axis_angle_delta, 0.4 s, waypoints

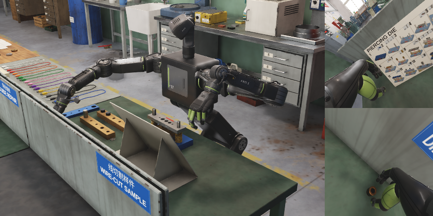R 689 -244 57, 0 1 -100, 99 16 0, 48, tips 15 15 124, 23 78 126, 7 79 125, -10 40 66, -22 39 60. L 347 421 240, -1 0 -100, -100 -4 1, 31, tips 15 -24 124, 23 -70 126, 6 -70 125, -10 -40 66, -21 -39 59. Base. Camera 1325 1446 939, -56 -72 -41, -78 62 -3

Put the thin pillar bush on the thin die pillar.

right position: 0.0 0.0 -3.2; rotation: -0.68 -0.74 0.00 0.5; gripper: 4.8; thumb: 0.0 0.0 0.0; index: 0.0 0.0 0.0; middle: 0.0 0.0 0.0; ring: 0.0 0.0 0.0; little: 0.0 0.0 0.0
left position: 0.0 0.0 0.0; rotation: 0.45 -0.89 0.03 0.1; gripper: 3.1; thumb: 0.0 0.0 0.0; index: 0.1 0.0 0.0; middle: 0.0 0.0 0.0; ring: 0.0 0.0 0.0; little: 0.0 0.0 0.0
base: 0.0 0.0 0.0
